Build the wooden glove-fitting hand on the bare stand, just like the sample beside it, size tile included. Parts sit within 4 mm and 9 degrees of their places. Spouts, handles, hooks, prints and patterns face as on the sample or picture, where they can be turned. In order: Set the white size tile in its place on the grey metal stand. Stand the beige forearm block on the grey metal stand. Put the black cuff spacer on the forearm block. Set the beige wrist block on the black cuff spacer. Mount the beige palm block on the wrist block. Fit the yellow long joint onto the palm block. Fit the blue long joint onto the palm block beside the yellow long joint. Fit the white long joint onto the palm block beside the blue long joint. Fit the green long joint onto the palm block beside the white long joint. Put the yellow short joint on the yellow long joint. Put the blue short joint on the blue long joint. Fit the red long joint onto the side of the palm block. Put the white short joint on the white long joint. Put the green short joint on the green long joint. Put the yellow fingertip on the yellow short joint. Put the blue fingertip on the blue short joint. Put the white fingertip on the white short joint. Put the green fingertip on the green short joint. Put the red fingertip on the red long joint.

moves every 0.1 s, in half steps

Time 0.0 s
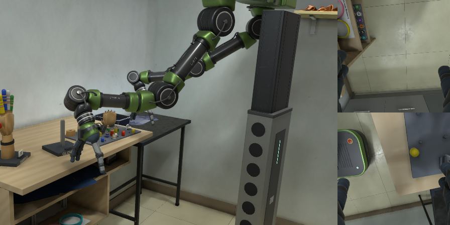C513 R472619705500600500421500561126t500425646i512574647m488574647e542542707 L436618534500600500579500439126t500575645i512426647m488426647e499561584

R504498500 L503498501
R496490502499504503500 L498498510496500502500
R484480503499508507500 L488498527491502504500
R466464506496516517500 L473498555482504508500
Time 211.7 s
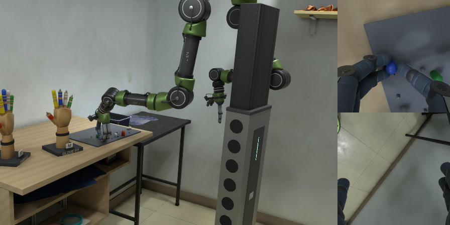C513 R576608735496587549466452581126t500425646i512574647m488574647e642547671 L425634660500600500433500574007t500512645i512487646m488489646e519568621

L497436497t500492497i500503499m500505499
L495410493500498500500t500493497i500505498m500505498
L488386488499498498500i500506498m500505499
L480370483
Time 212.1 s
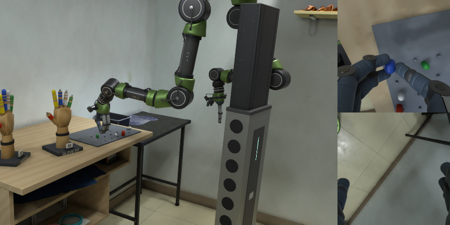C513 R576608735496587549466452581126t500425646i512574647m488574647e642547671 L424621659500600500432500574005t500510645i512486646m488490646e519568621

L469362474498498496500i500507497m500506498
L459362465498498496500t500492497i500508497m500507497
L450366458498498494500
L443370452t500491496i500509497m500507497
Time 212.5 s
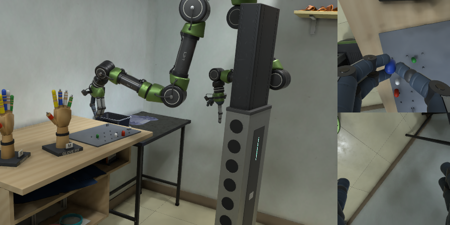C513 R576608735496587549466452581126t500425646i512574647m488574647e642547671 L418600654502600500432502573004t500510645i512487646m488490646e511567622

L436374447498498496500t500494498i500506498m500504499
L432378442498498496500
L428384437498498496500
L424388434498498496500m500505498
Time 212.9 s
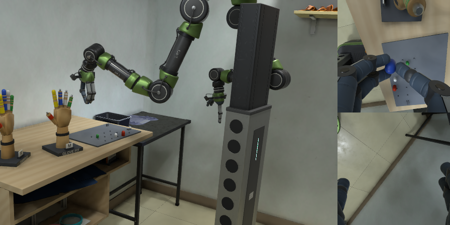C513 R576608735496587549466452581126t500425646i512574647m488574647e642547671 L407582645504600499431503572005t500510645i512487646m488490647e496563623

L421392431498498496500
L418394430498498496500
L418398428498498496500
L416402429498498496500
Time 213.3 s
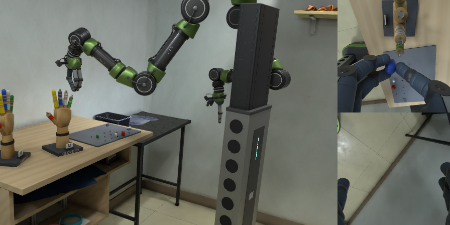C513 R576608735496587549466452581126t500425646i512574647m488574647e642547671 L394566635506600498430505571005t500510645i512487646m488490646e479555621

L421420431
L429442439
L451478456
L470506471
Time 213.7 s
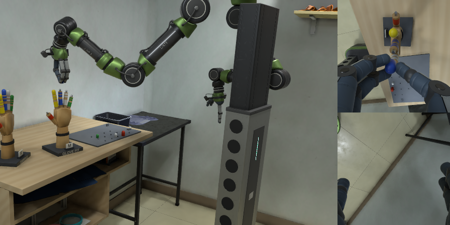C513 R576608735496587549466452581126t500425646i512574647m488574647e642547671 L384558627507600498430506571005t500510645i512487646m488490646e466546617

L488516488
hold
hold
hold
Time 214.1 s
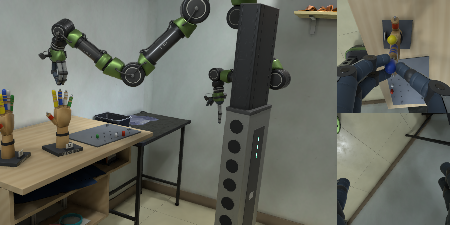C513 R576608735496587549466452581126t500425646i512574647m488574647e642547671 L382560625507600498430506571005t500510645i512487646m488490646e466546616

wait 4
L504496500
L506496500
hold
hold
hold
L505506502
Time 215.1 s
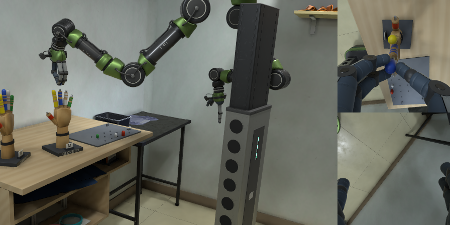C513 R576608735496587549466452581126t500425646i512574647m488574647e642547671 L382560625507600498430506571005t500510645i512487646m488490646e466546616

L505514502503500501500
L505520502
L505520502
L504516500
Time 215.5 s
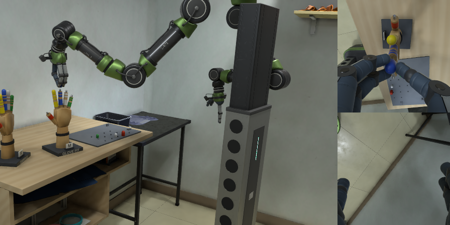C513 R576608735496587549466452581126t500425646i512574647m488574647e642547671 L382563625507600499430505571005t500510645i512487646m488490646e467547616

L504514500
L503512501
L503510501501500502500
L504508500
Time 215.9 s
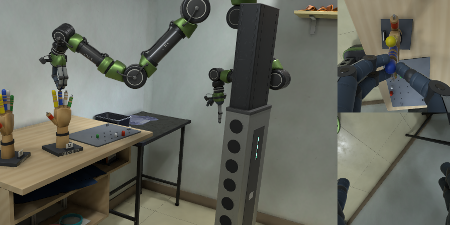C513 R576608735496587549466452581126t500425646i512574647m488574647e642547671 L382565625506600499430505571005t500510645i512487646m488490646e468548616

L504504500
hold
hold
L504504500
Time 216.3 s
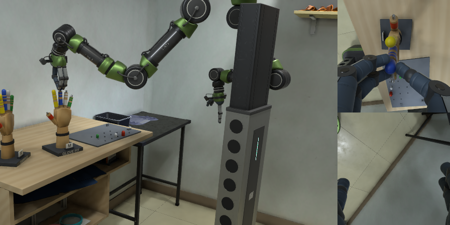C513 R576608735496587549466452581126t500425646i512574647m488574647e642547671 L382566625506600500430504571004t500510645i512487646m488490646e468548616

L504508500t500493497i500507497m500504499
L504516500499500503500t500492497i500508497
L504520498t500491496i500509497m500506498
L504518498
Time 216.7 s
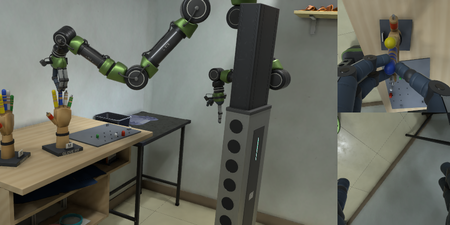C513 R576608735496587549466452581126t500425646i512574647m488574647e642547671 L382568626505600499430504571003t500509645i512487646m488490646e469549616

hold
hold
L502510499t500491496i500507498m500507497
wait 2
L502506499t500494497i500505498m500505498
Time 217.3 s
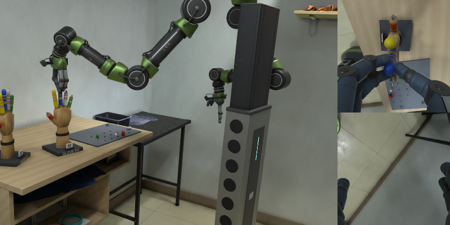C513 R576608735496587549466452581126t500425646i512574647m488574647e642547671 L382568626504600499430504571002t500508644i512487646m488491646e470549616

L504504498t500505500i500497500m500495500
L504502498t500516502i500489501m500485501
L504496498t500519502i500486501m500482501
L502476499t500516501i500488501m500484501
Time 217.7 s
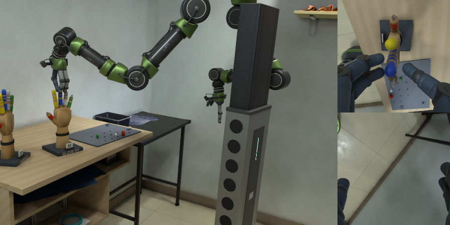C513 R576608735496587549466452581126t500425646i512574647m488574647e642547671 L383569625505600499430504571031t500524646i512476647m488477647e470549616

L505460502t500508500i500494500m500492500
L517454515m500497500
L532460530500502500500
L556488555500506500500
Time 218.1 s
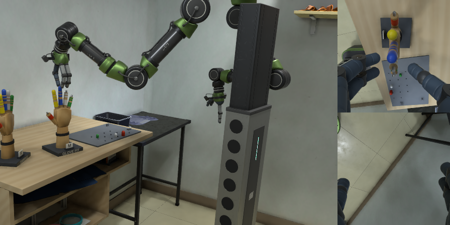C513 R576608735496587549466452581126t500425646i512574647m488574647e642547671 L384563627505600499430504571040t500529645i512472647m488472647e469549617

L575520575500510500500
L590550590501514502500
L597568596501516502500
L597580596501518502500
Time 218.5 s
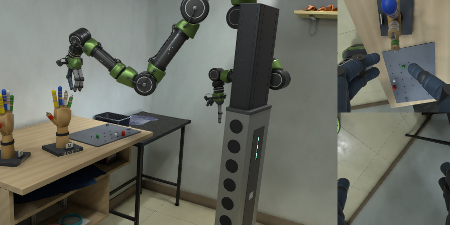C513 R576608735496587549466452581126t500425646i512574647m488574647e642547671 L397570641504600499435503576040t500529645i512472647m488472647e479555621

L596586594503518501500
L593590591503518501500
L593592591503518501500
L592594589501518502500
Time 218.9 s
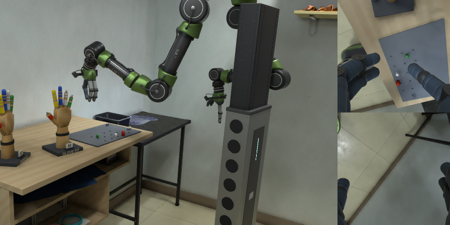C513 R576608735496587549466452581126t500425646i512574647m488574647e642547671 L411584655503600499443502582040t500529645i512472647m488472647e495563624

L591596587502518504500
L589600586502518504500
L589600586502518504500
L586604585503518501500
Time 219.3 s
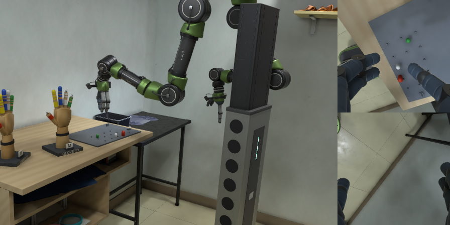C513 R576608735496587549466452581126t500425646i512574647m488574647e642547671 L425599668501600499451501587040t500529645i512472647m488472647e509566625

L583606582503518501500
L577610574503516501500
L569610566501514502500
L551600548
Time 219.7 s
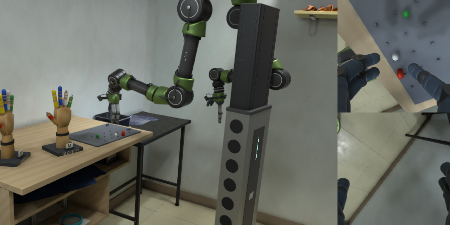C513 R576608735496587549466452581126t500425646i512574647m488574647e642547671 L436616680501600499459501591040t500529645i512472647m488472647e518568623

L533582532
L517554515
hold
hold
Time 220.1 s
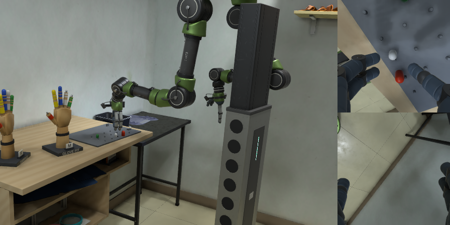C513 R576608735496587549466452581126t500425646i512574647m488574647e642547671 L439624683500600499460501592040t500529645i512472647m488472647e520568622

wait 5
L499500498
hold
hold
hold
L500510500t500496500i500504500m500504500
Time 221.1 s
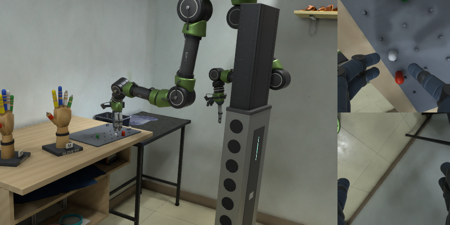C513 R576608735496587549466452581126t500425646i512574647m488574647e642547671 L439625683500600500460500592040t500529645i512472647m488472647e520568622

L500522500t500495500i500505500m500505500
L500536500t500495500i500505500m500505500
L500544500t500495500i500505500m500505500
L500544500t500495500i500505500m500505500
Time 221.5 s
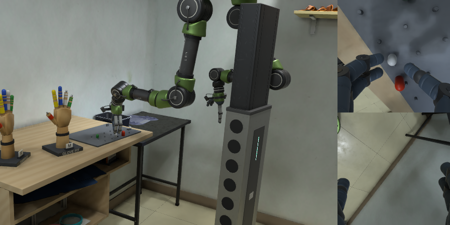C513 R576608735496587549466452581126t500425646i512574647m488574647e642547671 L439630683501600500460501592027t500523645i512479647m488478647e519568623

L502540499t500495500i500505500m500505500
L502530499t500495500i500505500m500505500
L502520499t500495500i500505500m500505500
Lt500495500i500505500m500505500
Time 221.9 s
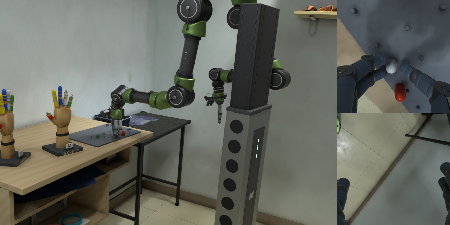C513 R576608735496587549466452581126t500425646i512574647m488574647e642547671 L439635683501600500460501592015t500516645i512484647m488484647e519568623

Lt500495500i500505500m500505500
L502502499t500495500i500505500m500505500
Lt500495500i500505500m500505500
Lt500501500i500505500m500501500
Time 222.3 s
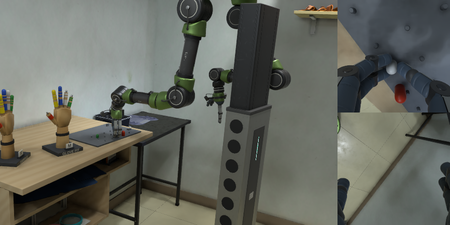C513 R576608735496587549466452581126t500425646i512574647m488574647e642547671 L439635683500600500460500592007t500512646i512488647m488488647e519568623

L502498499t500497499i500502499m500503499
L501484497t500493496i500504497m500506497
L498464496t500489496i500505497m500507497
L492434491501498502500t500492497i500505498m500505498
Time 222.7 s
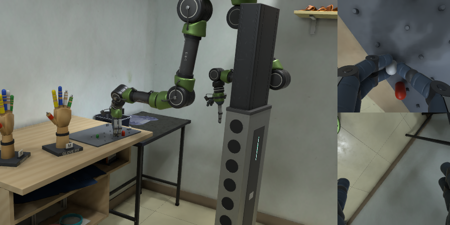C513 R576608735496587549466452581126t500425646i512574647m488574647e642547671 L438632683500600500460500591005t500511645i512490646m488489647e519568623

L481410480501494502500m500506498
L466390466498488501500
L454380452496482502500i500506498
L442376440494476502500t500493497m500507497
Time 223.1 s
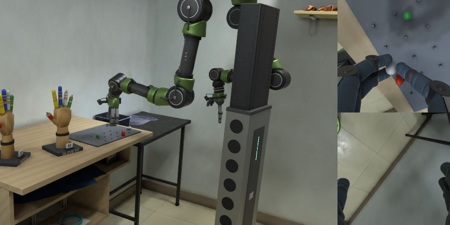C513 R576608735496587549466452581126t500425646i512574647m488574647e642547671 L433616678499600499454500589005t500511645i512489646m488489647e518568623

L437378433493474503500t500492496i500507497m500508496
L430380427493472503500t500491496i500508497m500509496
L428382426493474503500m500508497
L427386425493474503500i500507497
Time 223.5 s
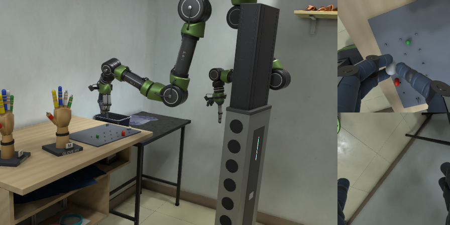C513 R576608735496587549466452581126t500425646i512574647m488574647e642547671 L422598667498600496442502581004t500511644i512490646m488489646e512567624

L426388423493474503500
L425390421493472503500
L423390420494472500500
L422392418494472502500
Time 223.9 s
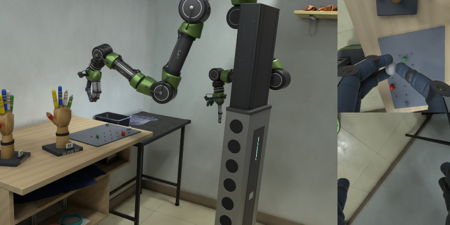C513 R576608735496587549466452581126t500425646i512574647m488574647e642547671 L411581655498600492431504572004t500511644i512490646m488489646e500564626

L420394419493472503500
L419398417493472503500
L419402415493474503500
L420416414494478502500
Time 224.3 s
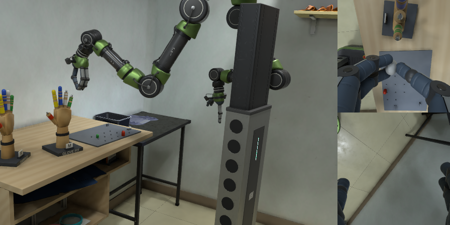C513 R576608735496587549466452581126t500425646i512574647m488574647e642547671 L399568644498599489422505563004t500511644i512490646m488489646e485558626

L427436420496484502500
L443470437496490502500
L462498457
L482512477
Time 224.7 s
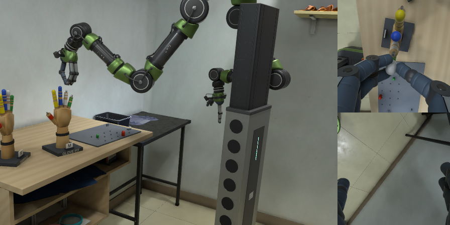C513 R576608735496587549466452581126t500425646i512574647m488574647e642547671 L388562633498599487418506557004t500511644i512490646m488489646e476553623

hold
hold
hold
L503500501500498500500
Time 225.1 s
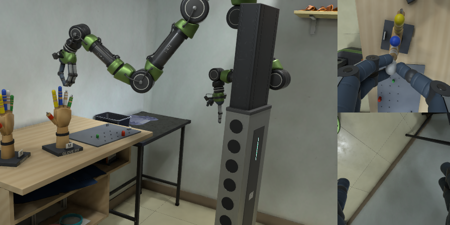C513 R576608735496587549466452581126t500425646i512574647m488574647e642547671 L388563632498599487418506556004t500511644i512490646m488489646e476553623

hold
hold
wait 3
L506496500
hold
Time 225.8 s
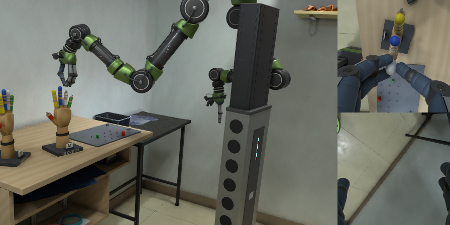C513 R576608735496587549466452581126t500425646i512574647m488574647e642547671 L388563632498599487417506556004t500511644i512490646m488489646e476553623

hold
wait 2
L504506498502500499500
L501514497
L500520496
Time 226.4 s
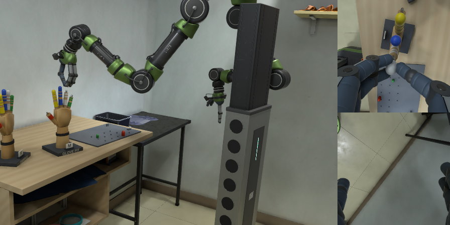C513 R576608735496587549466452581126t500425646i512574647m488574647e642547671 L388563632498599487417506556004t500511644i512490646m488489646e476553623

L500518496
L501516497
L502512499
L502512499
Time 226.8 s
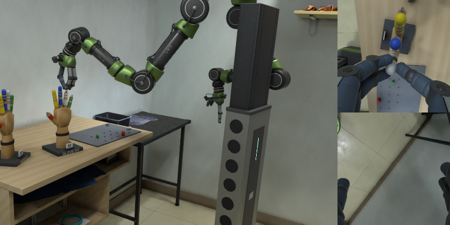C513 R576608735496587549466452581126t500425646i512574647m488574647e642547671 L388566632499599488417506556004t500511644i512490646m488489646e477554623

L502510499
L504508498
hold
L504502498
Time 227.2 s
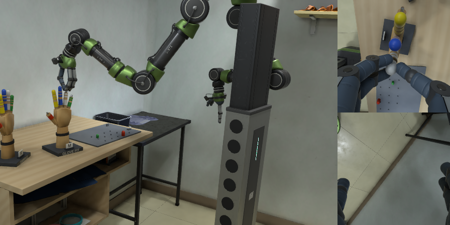C513 R576608735496587549466452581126t500425646i512574647m488574647e642547671 L388568632499599488417506556004t500511644i512490646m488489646e478554622

hold
hold
L502504499
L502508499
